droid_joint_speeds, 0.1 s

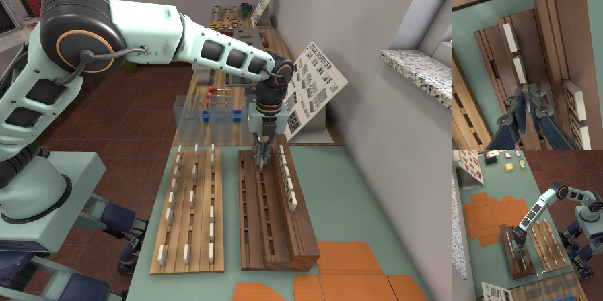R joints -1 48 29 73 -23 65 -60, 606 180 102, 0 0 -100, 100 2 0, 7. Torso joints 268. Base. Camera 518 -292 580, -3 72 -69, 100 3 -2

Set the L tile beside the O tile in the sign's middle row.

[0.00, -0.01, 0.00, 0.02, 0.00, -0.02, 0.01, 0.84, -0.001, 0.000, 0.000, 0.00]
